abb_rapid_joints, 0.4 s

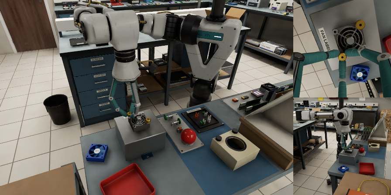R joints 111 42 -96 96 -78 93 -132, 530 -128 126, 0 0 -100, 99 11 0, 12, tips 0 -12 199, 11 6 199, -10 7 199. Torso joints 275. Camera 924 178 531, -71 -42 -56, -51 86 0
MoveAbsJ [111.3,41.7,-95.7,96.3,-78.1,93.3,-132.2], vmax, fine, tool0;
g_MoveTo 12.0;
Set_thumb [0.0,-12.1,199.2];
Set_index [11.5,5.9,199.2];
Set_middle [-10.2,6.7,199.2];
Set_torso [275.2];

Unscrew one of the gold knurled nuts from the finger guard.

MoveAbsJ [111.1,41.4,-94.8,96.1,-78.4,94.2,-152.3], vmax, fine, tool0;
g_MoveTo 0.1;
Set_thumb [0.0,1.8,194.5];
Set_index [-5.4,-4.4,192.2];
Set_middle [7.0,-2.1,192.3];
